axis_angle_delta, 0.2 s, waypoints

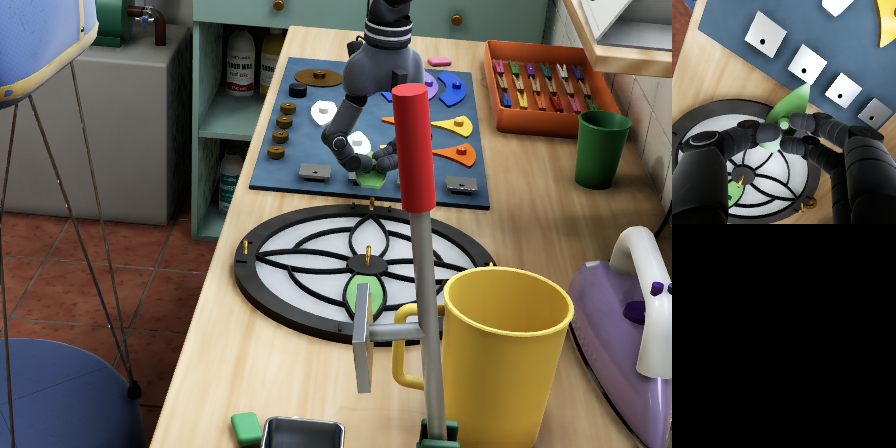R 707 -232 909, -1 1 -100, 81 59 0, 3, tips 0 -16 159, 15 15 161, -15 6 158. Base. Camera 869 -1579 1522, -14 88 -46, 98 19 7

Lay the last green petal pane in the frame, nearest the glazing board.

position: 1.2 -5.6 -0.8; rotation: -0.73 0.07 -0.68 0.6; gripper: 0.0; thumb: 0.0 0.6 -0.4; index: 0.0 -0.8 -0.4; middle: 0.0 0.0 0.0
base: 0.0 0.0 0.0
